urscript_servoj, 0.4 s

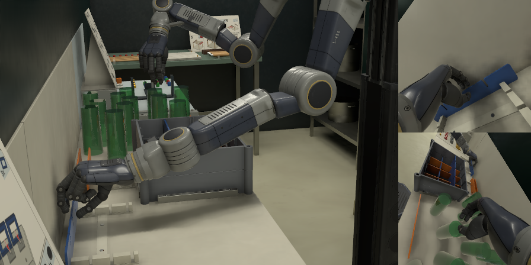R joints 45 36 -15 77 49 -110 -79, 466 -345 192, 0 0 -100, 42 91 0, 15, tips 15 32 124, 24 61 125, 6 62 125, -10 40 67, -22 39 60. L joints 10 29 4 41 90 -12 -97, 701 282 58, 56 0 -83, -83 0 -56, 14, tips 15 -32 124, 23 -62 125, 6 -62 125, -10 -40 66, -22 -39 59. Torso joints 723. Base. Camera 609 1262 475, -15 -95 -27, -99 17 -3
servoj([0.7818, 0.6302, -0.2681, 1.3500, 0.8586, -1.9168, -1.3812]) # right
rq_move(216) # right
set_thumb([0.015, 0.032, 0.124]) # right
set_index([0.024, 0.061, 0.125]) # right
set_middle([0.006, 0.062, 0.125]) # right
set_ring([-0.010, 0.040, 0.067]) # right
set_little([-0.022, 0.039, 0.060]) # right
servoj([0.1763, 0.5120, 0.0733, 0.7106, 1.5792, -0.2149, -1.6873]) # left
rq_move(217) # left
set_thumb([0.015, -0.032, 0.124]) # left
set_index([0.023, -0.062, 0.125]) # left
set_middle([0.006, -0.062, 0.125]) # left
set_ring([-0.010, -0.040, 0.066]) # left
set_little([-0.022, -0.039, 0.059]) # left
set_torso([0.723])
set_base([0.000, 0.000, 0.0000])

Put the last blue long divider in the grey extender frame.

servoj([0.7821, 0.6296, -0.2680, 1.3511, 0.8587, -1.9173, -1.3811]) # right
rq_move(215) # right
set_index([0.024, 0.062, 0.125]) # right
set_little([-0.021, 0.039, 0.060]) # right
servoj([0.1279, 0.5406, 0.2050, 0.6137, 1.7776, -0.2559, -1.9833]) # left
rq_move(236) # left
set_thumb([0.015, -0.035, 0.125]) # left
set_index([0.023, -0.057, 0.125]) # left
set_middle([0.006, -0.057, 0.125]) # left
set_little([-0.021, -0.039, 0.059]) # left
